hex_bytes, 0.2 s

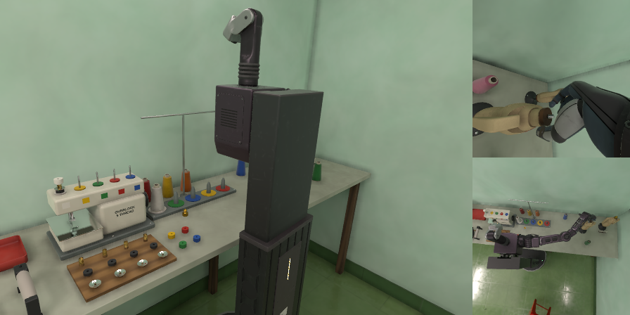R 331 316 1691, 38 93 -1, 3 -1 100, 26, tips 13 13 105, 13 66 105, 5 36 60, -8 34 53, -18 33 48. Base. Camera 625, 1 30 95, 100 -5 0

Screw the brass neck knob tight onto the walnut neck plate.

8048037FB8008008009858008008008008008008008008008007FF810800800800800800800
